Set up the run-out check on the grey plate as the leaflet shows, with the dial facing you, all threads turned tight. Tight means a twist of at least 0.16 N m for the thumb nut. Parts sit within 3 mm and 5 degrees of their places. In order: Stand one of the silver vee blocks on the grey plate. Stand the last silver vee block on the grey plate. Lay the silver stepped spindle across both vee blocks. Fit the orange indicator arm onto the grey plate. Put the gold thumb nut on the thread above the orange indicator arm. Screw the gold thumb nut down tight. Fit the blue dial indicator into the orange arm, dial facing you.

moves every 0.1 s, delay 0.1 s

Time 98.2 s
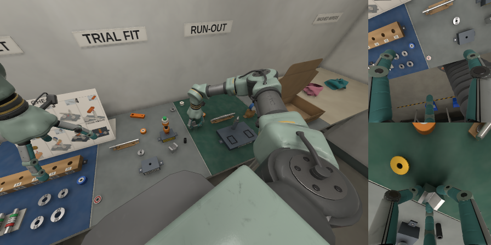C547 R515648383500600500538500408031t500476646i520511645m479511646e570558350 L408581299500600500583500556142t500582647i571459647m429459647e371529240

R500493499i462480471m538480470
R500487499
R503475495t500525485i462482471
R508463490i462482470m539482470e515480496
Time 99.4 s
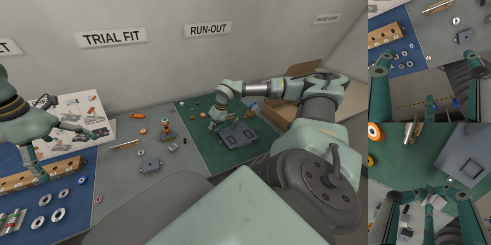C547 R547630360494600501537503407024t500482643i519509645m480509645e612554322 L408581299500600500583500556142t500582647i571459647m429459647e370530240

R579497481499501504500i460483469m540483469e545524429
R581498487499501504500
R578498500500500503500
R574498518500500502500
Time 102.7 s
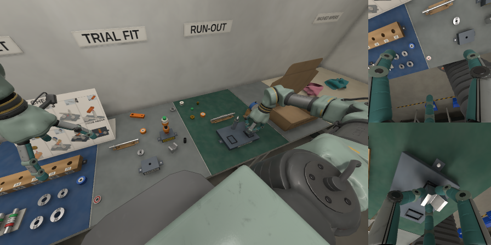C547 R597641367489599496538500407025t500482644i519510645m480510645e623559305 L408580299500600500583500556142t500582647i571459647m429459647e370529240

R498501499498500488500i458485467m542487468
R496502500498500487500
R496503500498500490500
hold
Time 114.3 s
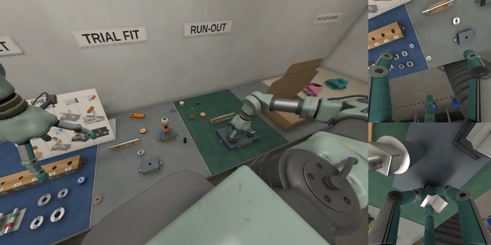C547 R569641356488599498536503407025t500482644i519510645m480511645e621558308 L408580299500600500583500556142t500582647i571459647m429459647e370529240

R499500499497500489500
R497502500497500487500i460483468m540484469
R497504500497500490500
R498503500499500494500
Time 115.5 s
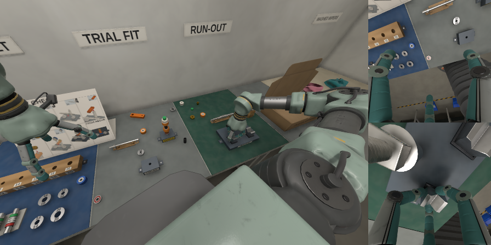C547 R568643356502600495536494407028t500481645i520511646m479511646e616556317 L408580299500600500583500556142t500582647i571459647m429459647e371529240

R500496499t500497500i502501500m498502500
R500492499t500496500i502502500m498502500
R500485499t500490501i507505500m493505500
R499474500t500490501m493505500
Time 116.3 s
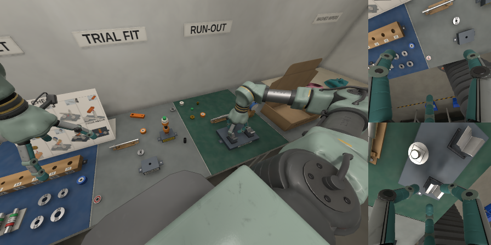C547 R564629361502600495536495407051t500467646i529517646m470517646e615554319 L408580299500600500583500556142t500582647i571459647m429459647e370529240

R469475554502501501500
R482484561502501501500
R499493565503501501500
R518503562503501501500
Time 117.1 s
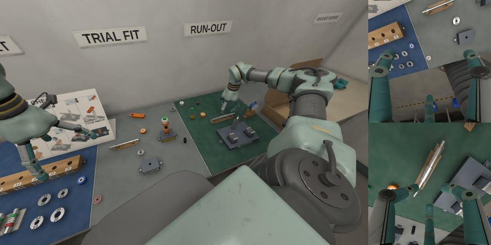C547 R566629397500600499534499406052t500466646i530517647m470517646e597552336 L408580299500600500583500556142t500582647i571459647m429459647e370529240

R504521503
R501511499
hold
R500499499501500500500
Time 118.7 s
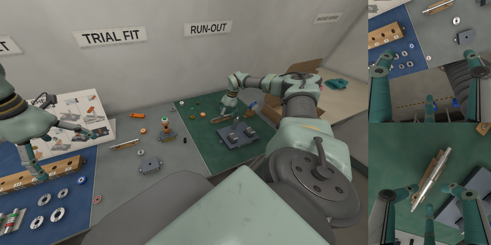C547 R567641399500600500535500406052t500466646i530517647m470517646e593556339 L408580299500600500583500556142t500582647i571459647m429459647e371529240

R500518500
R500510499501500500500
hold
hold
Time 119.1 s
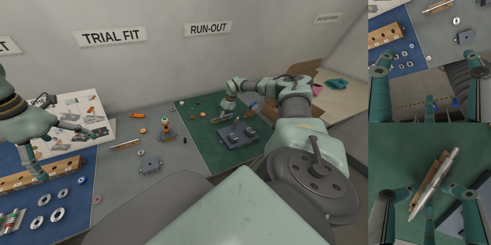C547 R567647400500600500536500407052t500466646i530517647m470517646e592558340 L408580299500600500583500556142t500582647i571459647m429459647e371529240

hold
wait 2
Rt500508500i492496500m507496500
Rt500511500i489494500m510495500
Rt500512500i489494500m510495500
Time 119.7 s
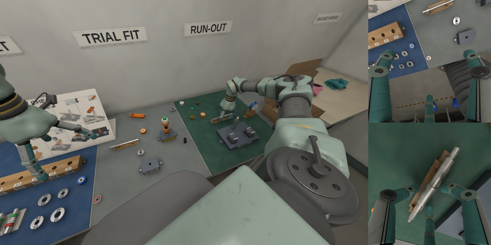C547 R567647400500600500536500407040t500473646i524514647m475514646e592558340 L408580299500600500583500556142t500582647i571459647m429459647e371529240

Rt500512500i489493500m510494500
Rt500501500i496497500m507496500
Rt500512494i485491491m514492492
Rt500524485i472483478m527484479
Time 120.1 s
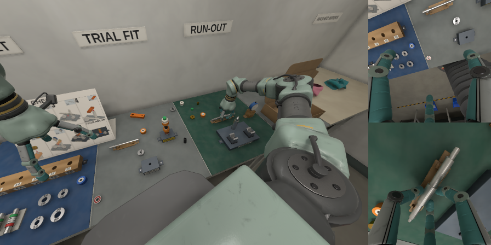C547 R567647400500600500536500407025t500477647i516510647m484511646e592558340 L408580299500600500583500556142t500582647i571459647m429459647e371529240

Rt500534478i465478467m533479469
R499494498i473480474m526481476
R499487498t500534479i476480477m523481479
R499475498
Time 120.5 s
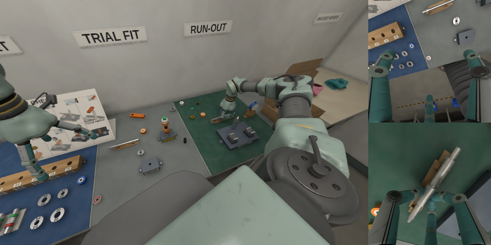C547 R567646399500600500536500407012t500479646i505509640m494509640e592558339 L408580299500600500583500556142t500582647i571459647m429459647e370529239

R500461496
R503447491501500500500
R505434484502500501500
R509429475503500501500
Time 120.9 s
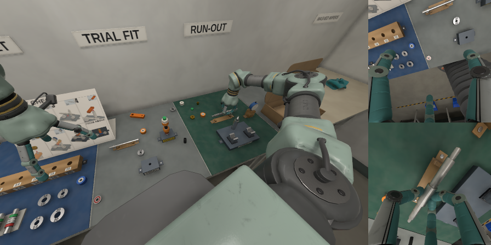C547 R568631397500600501536501407012t500478646i505509641m495509640e599552335 L408580299500600500583500556142t500582647i571459647m429459647e371529239

R512428466503500501500
R517438455504500501500
R521452444505500502500
R524476436506500503500
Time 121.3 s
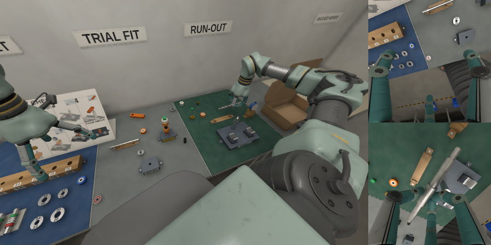C547 R573609384498600507536507407012t500479646i505509641m495509640e613552321 L408580299500600500583500556142t500582647i571459647m429459647e370529240

R525502433507500503500e541532434
R523528438506500502500e533534436
R519547448505499502500e524533442
R513555462503499502500e514526457
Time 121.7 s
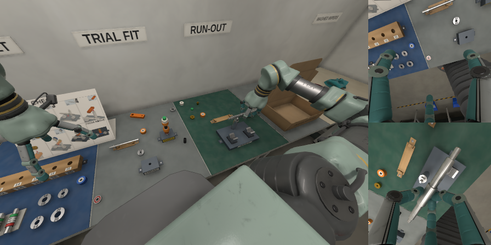C547 R581616364495599514536515408012t500479646i505509641m495509640e625563299 L408580299500600500583500556142t500582647i571459647m429459647e370529240

R508553476e507521472
R504544487501500501500
R501531494
R501518497
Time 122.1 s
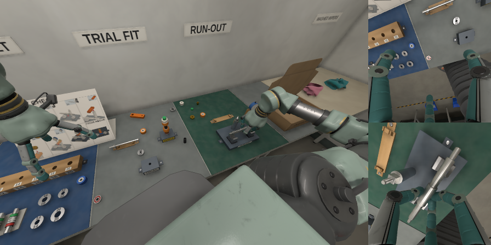C547 R583633357494599516536517408012t500479646i505509641m495509640e627569290 L408580300500600500583500556142t500582647i571459647m429459647e370529240

R500507498
hold
hold
hold
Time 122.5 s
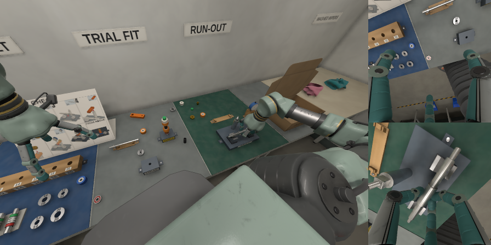C547 R583635357494599516536517408012t500479646i505509641m495509640e627569290 L408580299500600500583500556142t500582647i571459647m429459647e370529240

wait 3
R500501499
R500504500
R500506500
R500505500
R500504499
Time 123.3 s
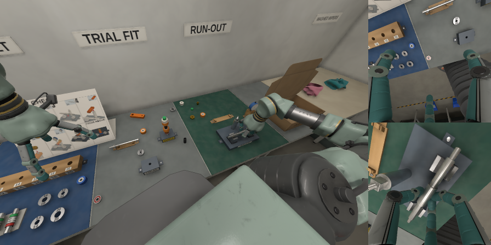C547 R583637358494599516536517408012t500479646i505509641m495509640e627570291 L408580299500600500583500556142t500582647i571459647m429459647e370529240

R500502499
hold
hold
hold
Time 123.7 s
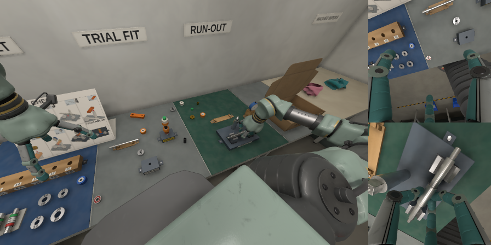C547 R583639358494599516536517408012t500479646i505509641m495509640e627570291 L408580299500600500583500556142t500582647i571459647m429459647e370529240

R499498498t500533480i476482477m523482479
R499497498t500523487i486488488m513488489
Rt500501497i508501501m492501502
R500495499t500484500i525511505m475511506
R500491499t500482501i529513506m472513506
R500484499t500483502i529512505m471512505
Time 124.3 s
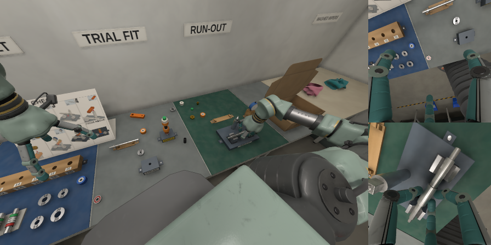C547 R583638358494598516536517408044t500467646i523517645m477517645e627570291 L408580299500600500583500556142t500582647i571459647m429459647e370529240

R500473499t500493501i513504502m487503502
R500462500500501500500t500499500i503499500m497499500
R500449504499505500500
R501443510498511501500
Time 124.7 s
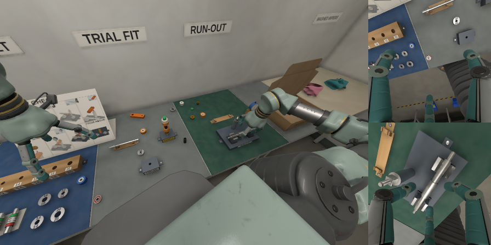C547 R583627358494598516534517408064t500460647i535521647m465520647e628566291 L408580300500600500583500556142t500582647i571459647m429459647e370529240

R504450526496524502500e491485530
R507464541494538503500e484483544
R508480553492548504500e478483552
R508493556492550503500
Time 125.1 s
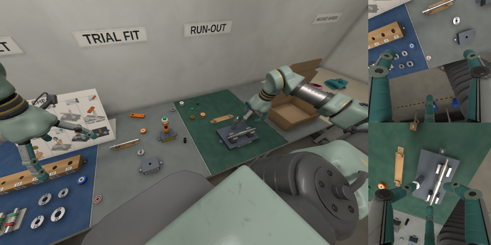C547 R586613371496599512497511401063t500461646i534520647m466520647e624561304 L408580300500600500583500556142t500582647i571459647m429459647e370529241

R508504551493547502500
R508510543495540501500
R506513529497529500500
R504511517499518500500
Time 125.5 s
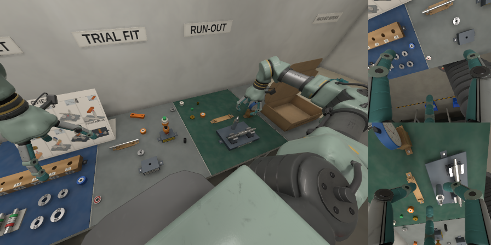C547 R588616386498600505449503414063t500461646i534520647m466520647e616554317 L408581299500600500583500556142t500582647i571459647m429459647e370529240

R502507507
R501502502501503500500
hold
hold
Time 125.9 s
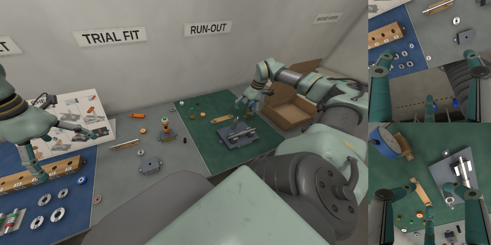C547 R589618389498600505442503418063t500461646i534520647m466520647e614553319 L408581299500600500583500556142t500582647i571459647m429459647e370529240

hold
hold
hold
R500498497
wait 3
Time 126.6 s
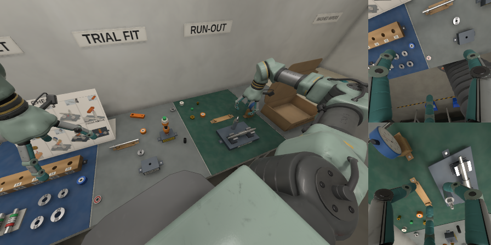C547 R589618389498600505443503418063t500461646i534520647m466520647e614553319 L408581299500600500583500556142t500582647i571459647m429459647e370529240

B500500501
B499500508
B498501522
R499498498 B497502539
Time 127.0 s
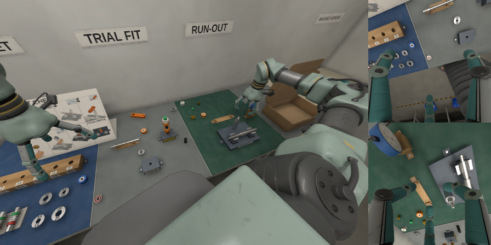C547 R589619388498600505442503418063t500461646i534520647m466520647e614553319 L408581299500600500583500556142t500582647i571459647m429459647e370529240

B496503553
B494503563
B493504570
B493504574
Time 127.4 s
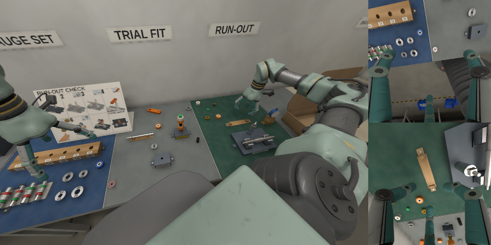C547 R589618388498600505443503418063t500461646i534520647m466520647e615553319 L408581299500600500583500556142t500582647i571459647m429459647e370529239

B494504573
B494503568
B495503560
B496502548
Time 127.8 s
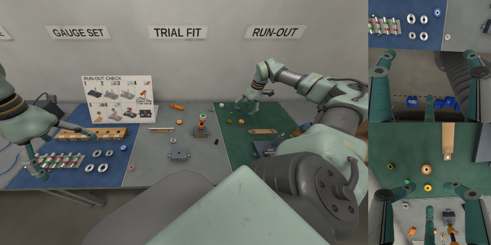C547 R589618389498600505443503418063t500461646i534520647m466520647e615553319 L408581299500600500583500556142t500582647i571459647m429459647e371529240

B497501533
B498501517
B500500510
B502498517
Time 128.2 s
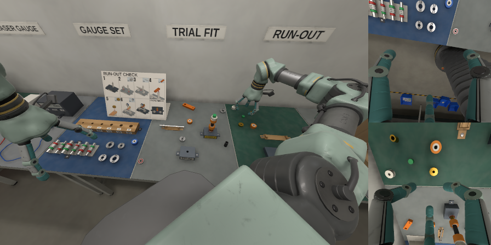C547 R589619389498600505442503418063t500461646i534520647m466520647e614553319 L408581300500600500583500555142t500582647i571459647m429459647e370529240

B503497533
B504496548
B506495560
B507493568
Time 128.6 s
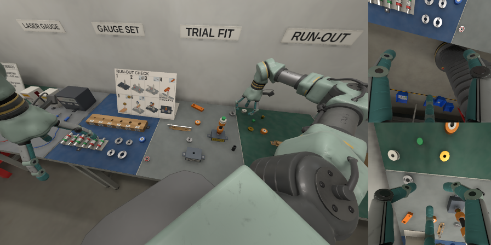C547 R589619389498600505443503418063t500461646i534520647m466520647e614553319 L407581299500600500583500556142t500582647i571459647m429459647e370529240

B507493573
B506493573
B506494570
R500498498500500500500 B506495562
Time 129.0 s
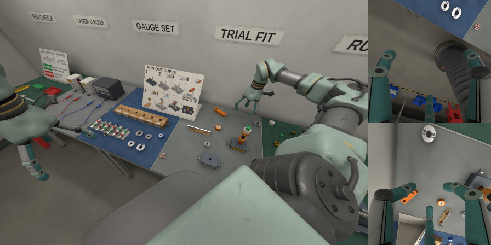C547 R589619388498600505443503418063t500461646i534520647m466520647e614553319 L408581299500600500583500556142t500582647i571459647m429459647e370529240

B505496550
B503497536
R500498498 B502498520
hold
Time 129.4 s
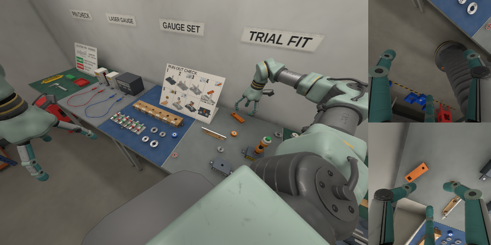C547 R589619388499600505443503418063t500461646i534520647m466520647e615553319 L408581299500600500583500556142t500582647i571459647m429459647e371529239

hold
hold
hold
hold
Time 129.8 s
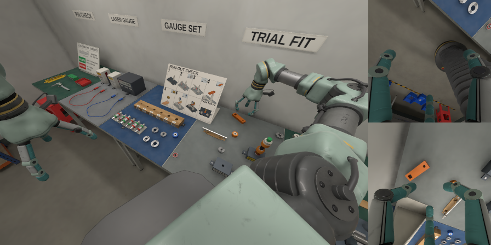C547 R589619389498600505443503418063t500461646i534520647m466520647e614553319 L408580299500600500583500556142t500582647i571459647m429459647e370529240

R501503504500505500500
R503509510499511500500
R506520521497522500500
R507529530496530500500
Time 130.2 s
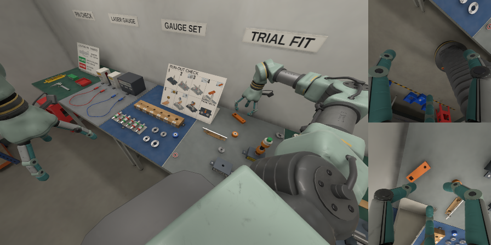C547 R590622392499600504433502425063t500461646i534520647m466520647e611552323 L408581299500600500583500556142t500582647i571459647m429459647e370529240

R506539529496530499500
R504542523498523499500
R502536511499513499500
R502526504
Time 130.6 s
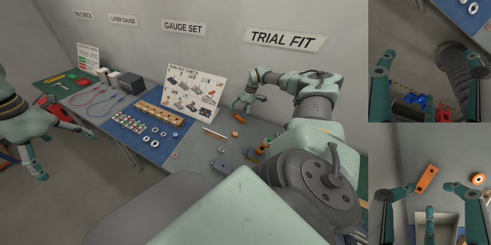C547 R592636400500600499414500448063t500461646i534520647m466520647e600553334 L408581299500600500583500556142t500582647i571459647m429459647e371529239

R501513499
hold
R499499498501500500500
hold
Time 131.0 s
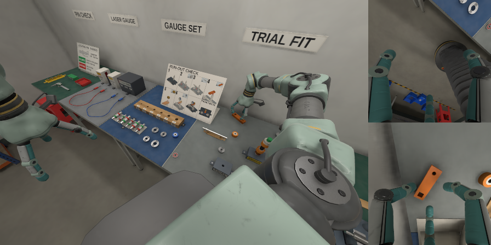C547 R592640401500600500414500449063t500461646i534520647m466520647e598555335 L408580299500600500583500556142t500582647i571459647m429459647e370529240

hold
hold
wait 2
R501503498
R502509498
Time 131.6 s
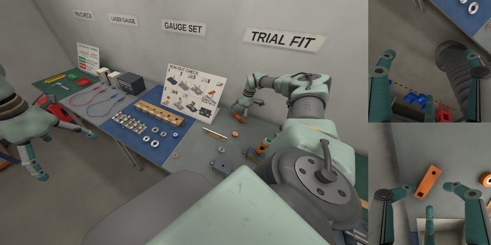C547 R592640401500600500414500450063t500461646i534520647m466520647e599555335 L408581299500600500583500556142t500582647i571459647m429459647e370529240

R503517498
R502521498
R501520498
R500516498
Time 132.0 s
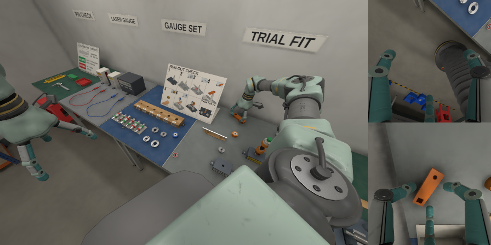C547 R593647401500600500414500450063t500461646i534520647m466520647e597558336 L408581299500600500583500556142t500582647i571459647m429459647e370529240

R500508498
hold
hold
hold
R500501498
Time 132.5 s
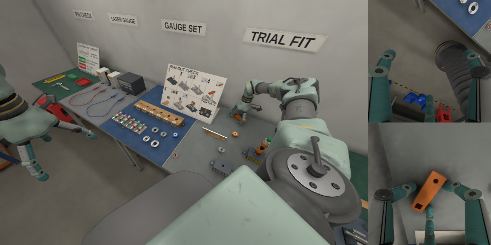C547 R593650401500600500414500450063t500461646i534520647m466520647e596559337 L408581299500600500583500556142t500582647i571459647m429459647e370529240

R500504498
R500504498
R500504498m501500500
Ri499500501
hold
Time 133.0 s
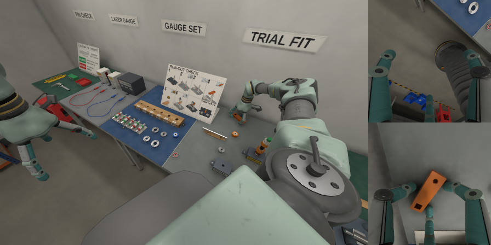C547 R593650401500600500414500450063t500460646i534519646m465519646e596560338 L408581300500600500583500556142t500582647i571459647m429459647e371529241

Rt500501500m501500501
Rt500505499i494497499m506497499
Rt500517496i480489494m521489494
Rt500529489i465480483m535480483
Rt500534484i460477475m539478475
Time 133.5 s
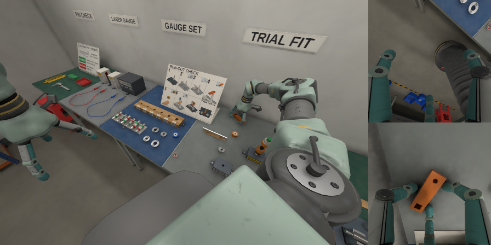C547 R593650401500600500414500449041t500470644i524514644m476514644e596560338 L408581300500600500583500556142t500582647i571459647m429459647e371529240

Rt500530486i473482482m527482482
Rt500532485i480482485m520482485
R499500497i484482488m516482488
R499495497i483482486m516482487
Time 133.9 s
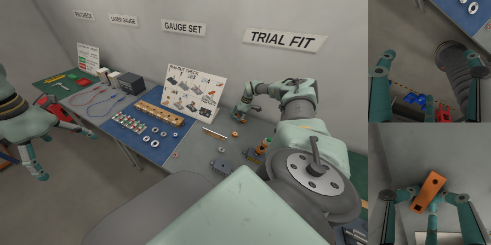C547 R593651401501600501414501450020t500472644i506512638m495512638e596559338 L408581299500600500583500556142t500582647i571459647m429459647e371529240

R499489496m516482485
R498475493i483482484
R496459488
R492446476500501500500t500532482
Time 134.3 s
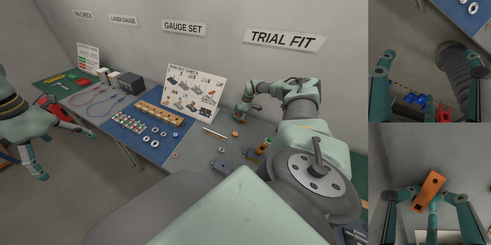C547 R593646399500600500414500449020t500472646i506512639m495512639e600556334 L408581299500600500583500556142t500582647i571459647m429459647e370529239

R488442466
R487446463
R488453466
R491465475
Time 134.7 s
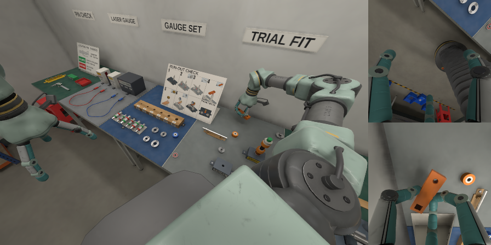C547 R589628390500600501413501450020t500472645i506512639m495512639e612553323 L408580299500600500583500556142t500582647i571459647m429459647e370529240

R494476483
R497487491
hold
hold
